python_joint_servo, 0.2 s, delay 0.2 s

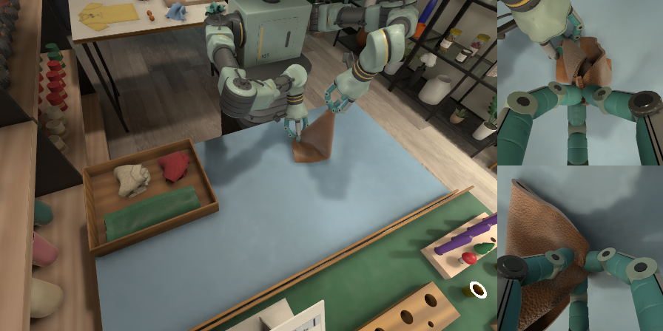R joints 91 16 -105 132 -155 105 111, 403 -20 31, 40 7 -91, -84 42 -34, 7, tips 0 -15 145, 8 5 143, -10 4 143. L joints 113 8 -99 68 -98 127 119, 482 11 246, -28 0 -96, -20 98 6, 1, tips 0 11 145, 7 -2 143, -3 -5 142. Torso joints 286. Base. Camera 914 -519 742, -52 29 -81, 41 91 6
right.servo_j([1.583, 0.286, -1.826, 2.308, -2.713, 1.834, 1.934])
right.gripper.move(0.007)
right.move_thumb(0.000, -0.015, 0.145)
right.move_index(0.008, 0.005, 0.143)
right.move_middle(-0.010, 0.004, 0.143)
left.servo_j([1.967, 0.135, -1.721, 1.195, -1.704, 2.208, 2.076])
left.gripper.move(0.001)
left.move_thumb(0.000, 0.011, 0.145)
left.move_index(0.007, -0.002, 0.143)
left.move_middle(-0.003, -0.005, 0.142)
torso.move(0.286)
base.move(0.000, 0.000, 0.000)

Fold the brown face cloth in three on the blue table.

right.servo_j([1.724, 0.379, -1.753, 2.290, -2.476, 1.757, 1.632])
right.gripper.move(0.000)
right.move_thumb(0.000, -0.002, 0.138)
right.move_index(-0.004, -0.003, 0.135)
right.move_middle(0.004, -0.002, 0.135)
left.servo_j([2.067, 0.196, -1.699, 1.271, -1.750, 2.173, 2.148])
left.gripper.move(0.000)
left.move_thumb(0.000, 0.000, 0.138)
left.move_index(-0.007, 0.004, 0.134)
left.move_middle(0.007, 0.004, 0.134)
